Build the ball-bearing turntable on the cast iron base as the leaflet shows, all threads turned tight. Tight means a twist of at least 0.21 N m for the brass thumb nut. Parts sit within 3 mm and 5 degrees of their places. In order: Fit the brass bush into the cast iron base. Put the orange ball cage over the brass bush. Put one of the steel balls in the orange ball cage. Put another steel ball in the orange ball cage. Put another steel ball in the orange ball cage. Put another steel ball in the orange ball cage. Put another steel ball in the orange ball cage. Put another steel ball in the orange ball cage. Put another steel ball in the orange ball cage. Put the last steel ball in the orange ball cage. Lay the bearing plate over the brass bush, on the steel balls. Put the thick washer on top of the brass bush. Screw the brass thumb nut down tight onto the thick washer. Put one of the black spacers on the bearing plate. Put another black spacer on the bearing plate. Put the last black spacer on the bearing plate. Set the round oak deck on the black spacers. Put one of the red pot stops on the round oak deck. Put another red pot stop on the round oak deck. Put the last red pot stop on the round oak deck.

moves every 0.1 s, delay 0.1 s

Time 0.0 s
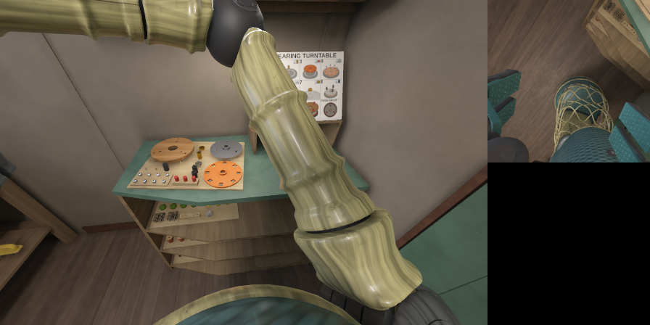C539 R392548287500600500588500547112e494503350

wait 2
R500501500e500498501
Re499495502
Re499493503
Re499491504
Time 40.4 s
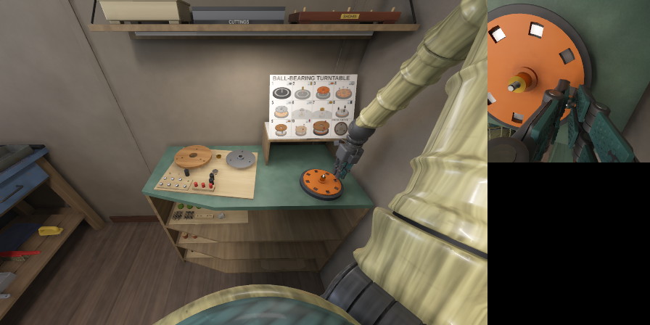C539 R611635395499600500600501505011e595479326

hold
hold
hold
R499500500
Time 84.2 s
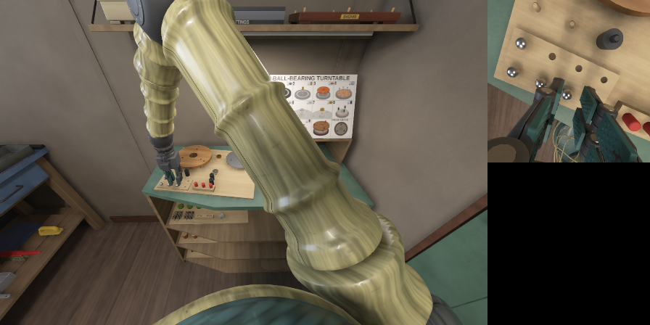C539 R419640387500600500600500502024e476494327

R499514500
R500507500
hold
hold
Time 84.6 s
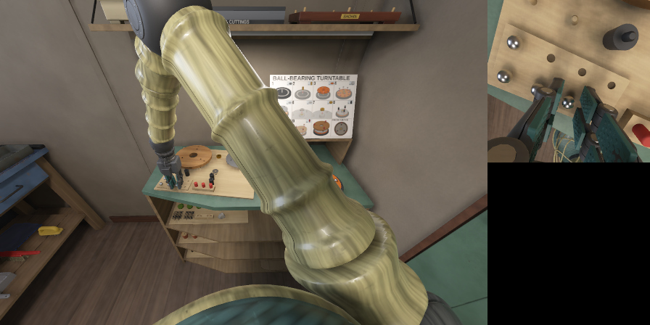C539 R419645387500600500600500502024e474497329

R500500499500500500476
hold
R500500500
hold
hold
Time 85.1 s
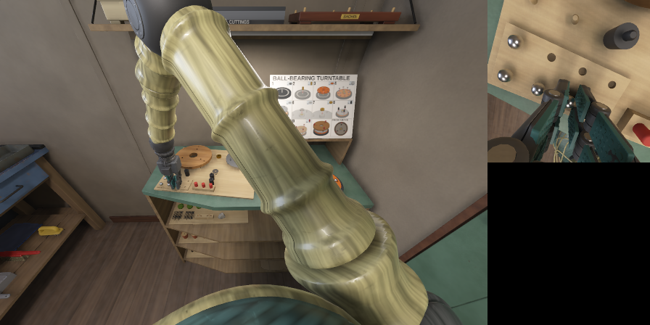C539 R419645387500600500600500502011e474497329

hold
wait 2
R500493500
R501485500
R504478500e512487496
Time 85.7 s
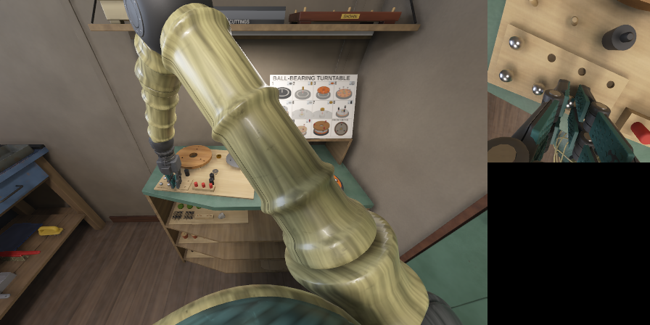C539 R419643387500600500600500502011e474497328

R509475500
R518477502
R528481504
R538486505
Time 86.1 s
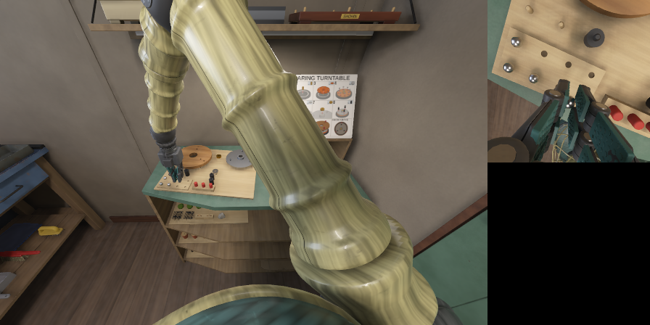C539 R425633388500600500600500502011e480490326

R546491506
R550496506
R552500507
R553501507
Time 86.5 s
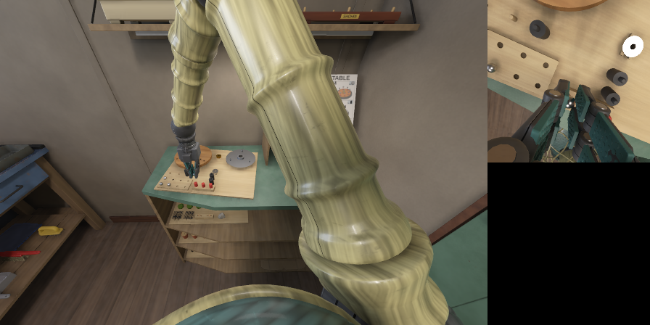C539 R445630391499600500600501502011e493483328

R553501507
R553500506
R552500507
R552501507
